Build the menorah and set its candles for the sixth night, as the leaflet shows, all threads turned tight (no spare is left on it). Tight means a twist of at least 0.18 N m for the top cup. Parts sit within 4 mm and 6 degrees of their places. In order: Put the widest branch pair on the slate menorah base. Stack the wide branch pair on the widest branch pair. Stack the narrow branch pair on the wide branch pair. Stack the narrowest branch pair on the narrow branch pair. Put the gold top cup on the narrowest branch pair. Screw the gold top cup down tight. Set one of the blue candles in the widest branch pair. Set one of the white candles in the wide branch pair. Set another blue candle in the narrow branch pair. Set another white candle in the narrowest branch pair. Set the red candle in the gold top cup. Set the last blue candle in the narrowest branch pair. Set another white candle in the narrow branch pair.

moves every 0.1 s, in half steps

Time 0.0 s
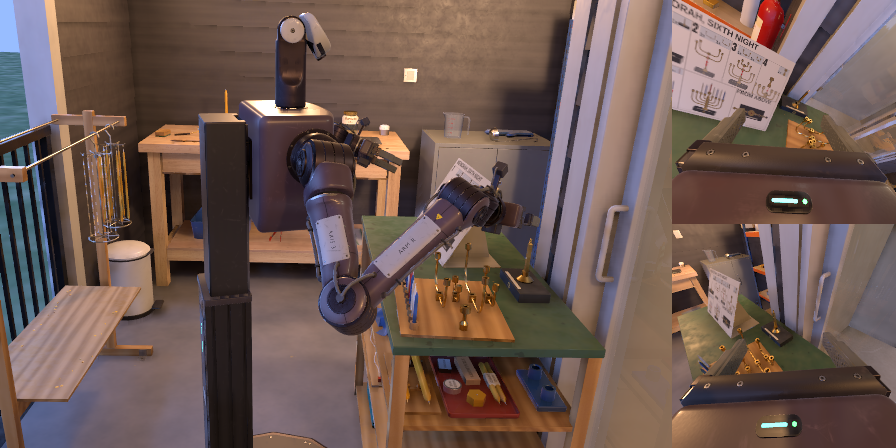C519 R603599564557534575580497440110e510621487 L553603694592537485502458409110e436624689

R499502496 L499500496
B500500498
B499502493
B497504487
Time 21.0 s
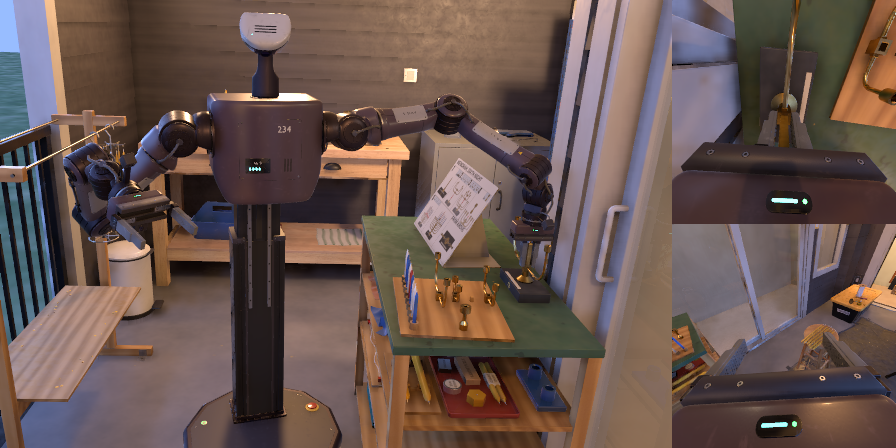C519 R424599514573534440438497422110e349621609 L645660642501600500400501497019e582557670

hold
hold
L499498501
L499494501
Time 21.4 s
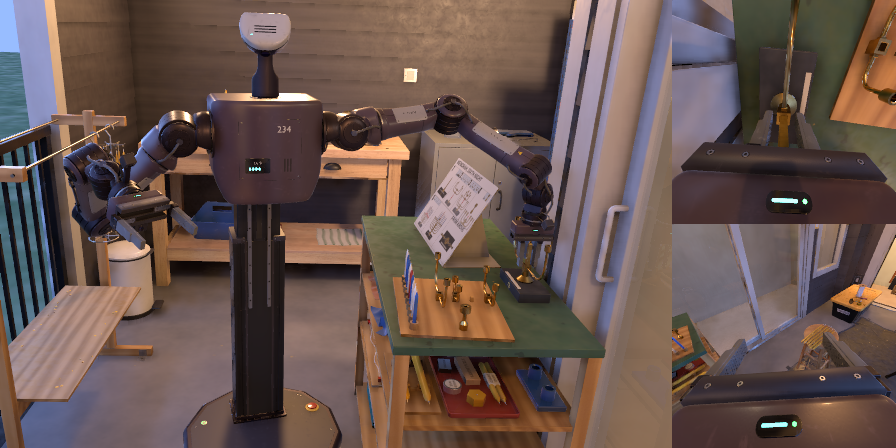C519 R424599514573534440438497422110e349621609 L645660642500600500400500497032e582557670

L497478503500502500500
L496456501
L496428501
L496408501e487456507
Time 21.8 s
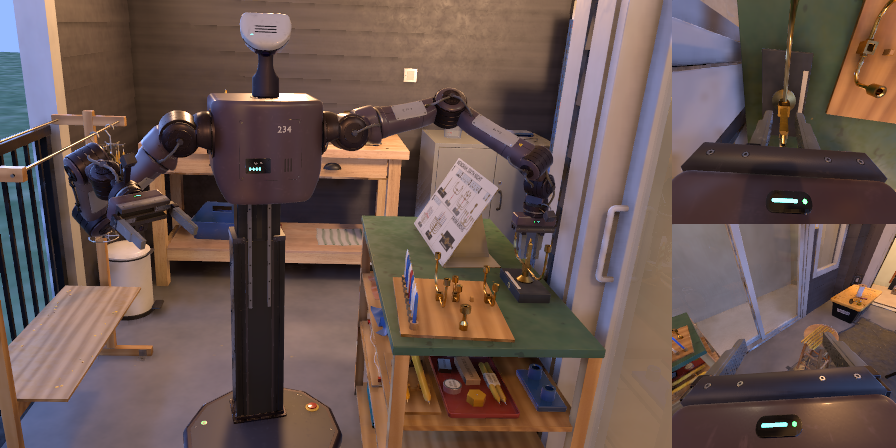C519 R424599514573534440438497422110e349621609 L645652642500600500400500498032e581551670

L493400502500502500500e485454507
L486406497
L464434488499502501500
L440470481
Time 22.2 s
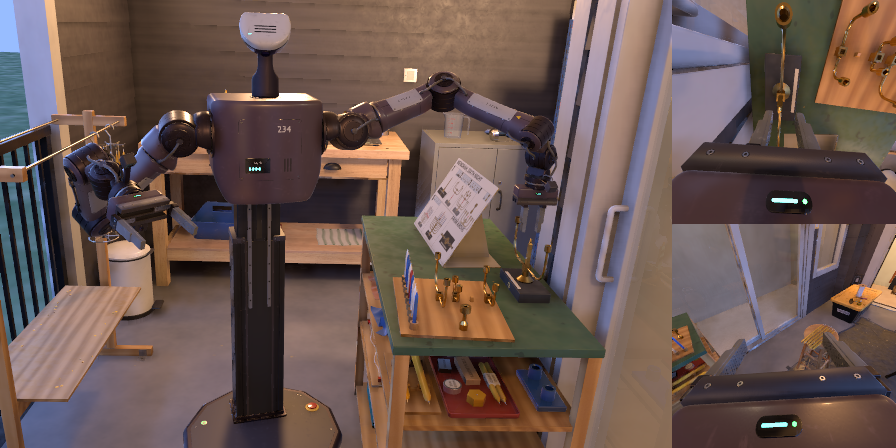C519 R424599514573534440438497422110e349621609 L642633640500600500400500499032e577541673

L420502473500502500500
L410524469
L406534468500502500500
L406534465
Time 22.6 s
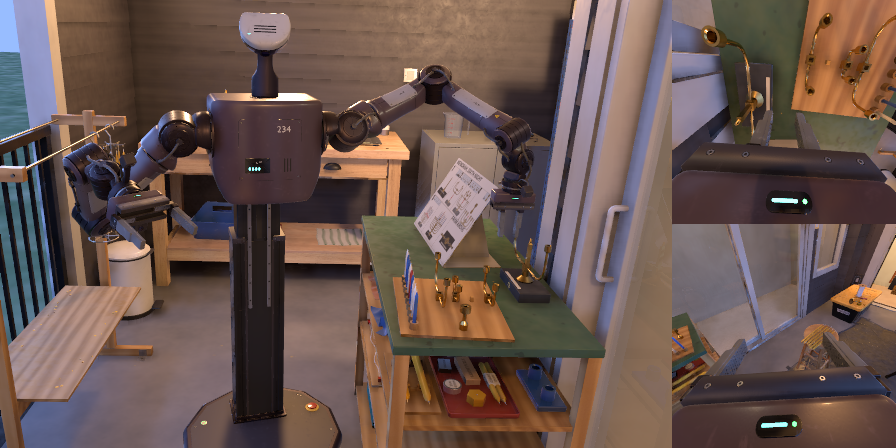C519 R424599514573534440438497422110e349621609 L626636635501600500400501500032e572538681

L406534465500502500500
L406534468
L406532468499502501500
L406534468499504501500
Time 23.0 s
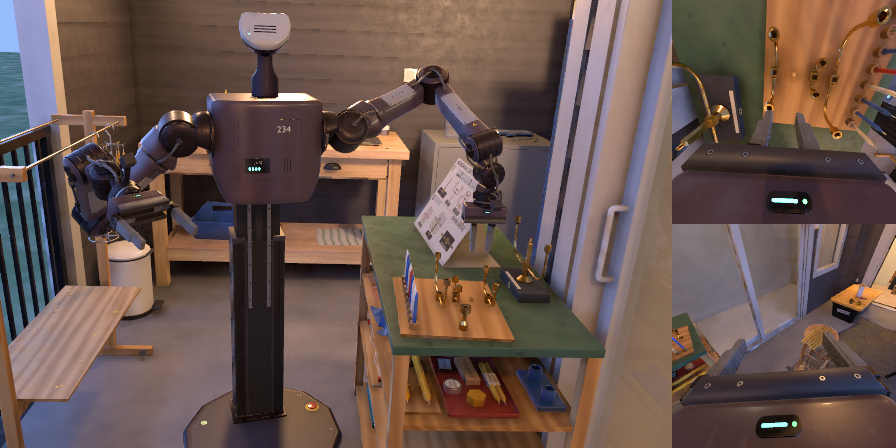C519 R424599514573534440438497422110e349621609 L603644626501600500400501502032e571538684

L407538466e515528495
L410542466
L420548470501502501500
L434554476
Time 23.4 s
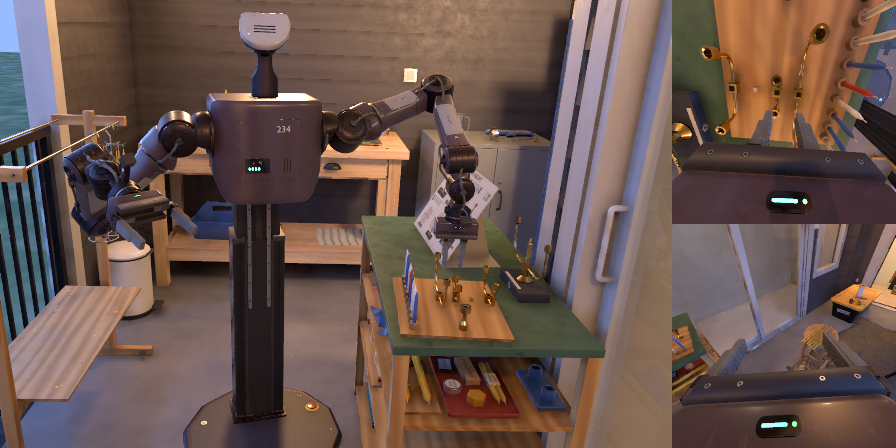C519 R424599514573534440438497422110e349621609 L583654618500600500400500503032e576545681

L459550488
L482538496
L494520500
hold
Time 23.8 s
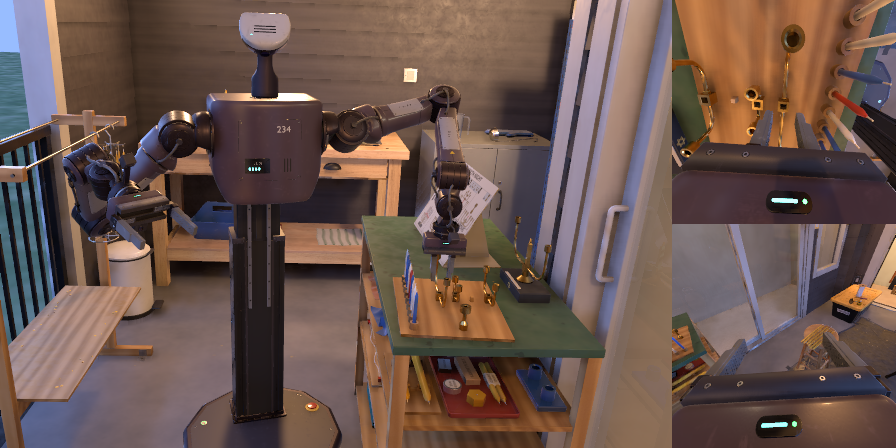C519 R424599514573534440438497422110e349621609 L578663616500600501400500504032e579551677

hold
hold
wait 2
L501500501
hold
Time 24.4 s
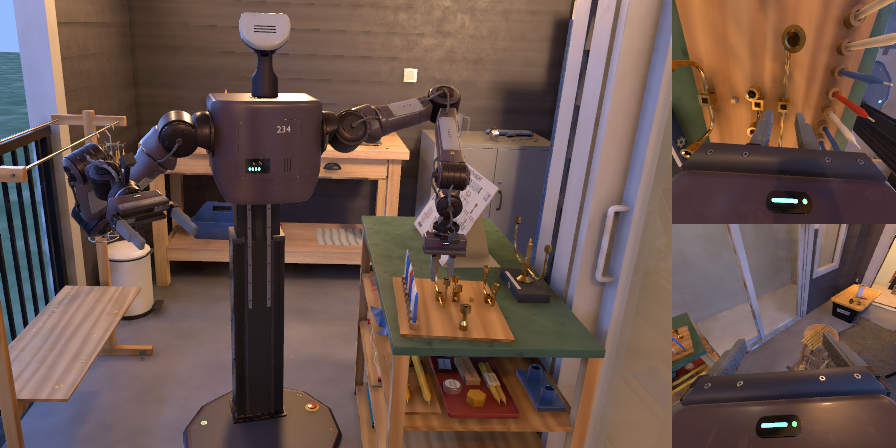C519 R424599514573534440438497422110e349621609 L578663616500600500400500504032e579551677

hold
hold
L500512503
L500528503
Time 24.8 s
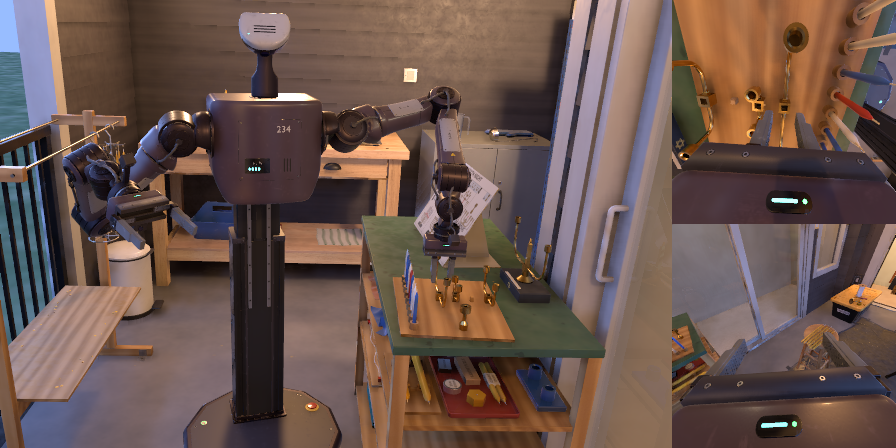C519 R423599514573534440438497422110e349621609 L578665616500600500400500504032e579552677

L499540501
L500546500
L500540503
L500528503
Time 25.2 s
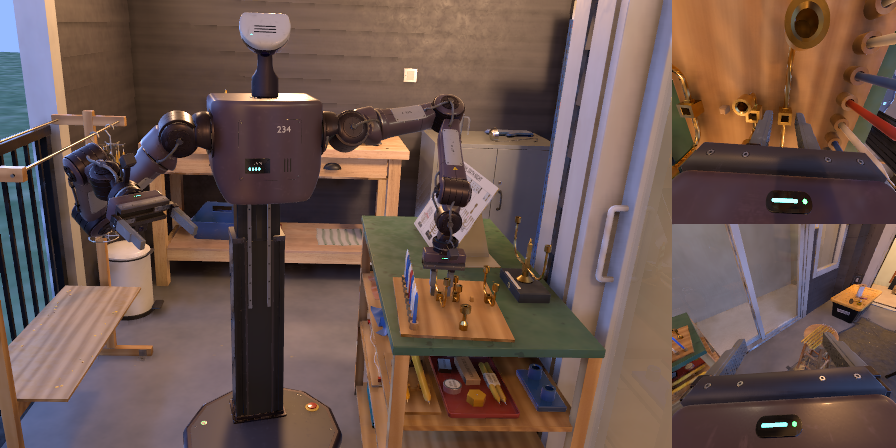C519 R424599514573534440438497422110e349621609 L578673616500600501400500504032e581557674

L499514501
hold
hold
L499498501499500499468
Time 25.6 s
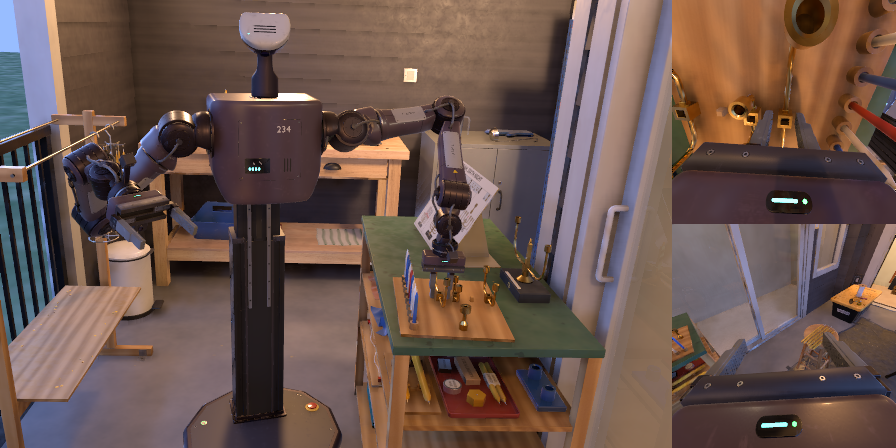C519 R424599514573534440438497422110e349621609 L578675616500600500400500504032e582559673

hold
hold
hold
hold
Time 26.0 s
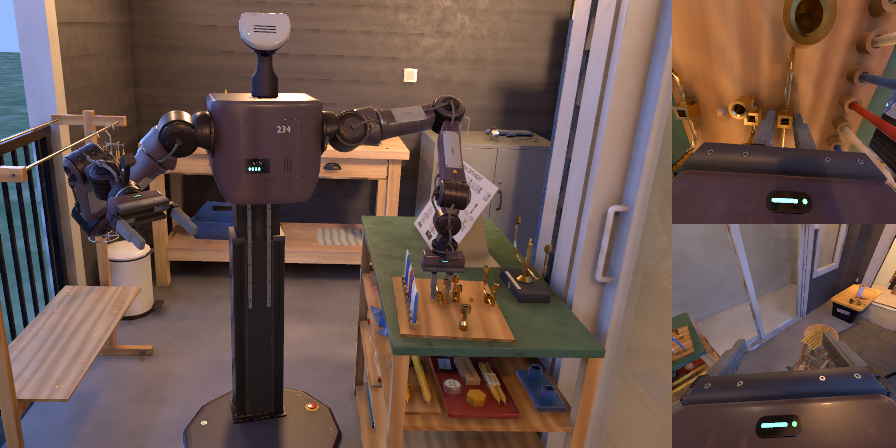C519 R424599514573534440438497422110e349621609 L578675616500600500400500504019e581558674

hold
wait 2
L499496501
L499480501
L501460501
